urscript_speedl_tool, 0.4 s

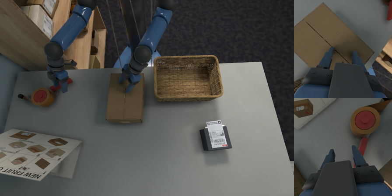R -503 780 311, -26 84 -47, -83 6 56, 56. L -141 757 308, -48 82 -30, -54 0 84, 60. Base. Camera 879, -3 95 30, 100 3 0

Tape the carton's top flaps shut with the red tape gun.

speedl(in_tool([0.010, 0.164, 0.033, -0.68, -0.02, 0.86]), a=5) # right
rq_move(102) # right
speedl(in_tool([0.000, 0.000, 0.000, 0.00, 0.00, 0.00]), a=5) # left
rq_move(92) # left
set_base([0.000, 0.000, 0.000])
